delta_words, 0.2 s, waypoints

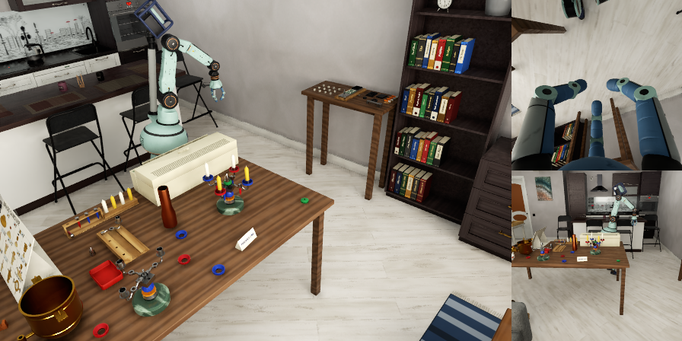R -341 979 2665, 1 100 0, 24 0 97, 35, tips 0 -25 147, 22 13 147, -22 13 146. Base. Camera 1230, -3 52 85, 100 6 0

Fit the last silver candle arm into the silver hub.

R right 0 tipaway 0 close 1t500500500i500500500m501500500 B444484540
